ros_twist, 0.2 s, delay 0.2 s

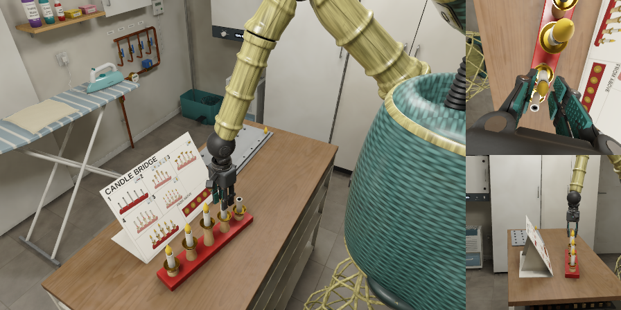R 572 74 180, 0 0 -100, 97 -25 0, 30. Base. Camera 142 716 947, 42 -69 -60, -86 -51 -1

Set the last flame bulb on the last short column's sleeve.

twist: {linear: {x: 0.002, y: 0.000, z: 0.070}, angular: {x: 0.00, y: 0.00, z: 0.00}}
gripper: {position: 0.030}
cmd_vel: {linear: {x: 0.000, y: 0.000}, angular: {z: 0.00}}
